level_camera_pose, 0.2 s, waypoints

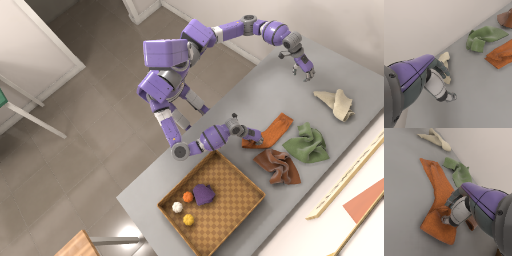R 101 1281 506, 0 100 0, 99 0 -12, 26, tips 15 27 124, 21 67 125, 4 67 125, -13 68 122. L 384 1159 809, 0 100 0, -71 0 71, 52, tips 14 -13 124, 21 -80 125, 4 -80 126, -13 -81 122. Base. Camera 1311, -17 89 42, 98 19 0
R525820377500600500599500488026t500500500i500500500m500500500r500500500 L596790452500600500429500571052t500500500i500500500m500500500r500500500 B500500500

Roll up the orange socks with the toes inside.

R526820376508600499599492488032t500496500i500503500m500503500r500503500 Lt500499500m500501500
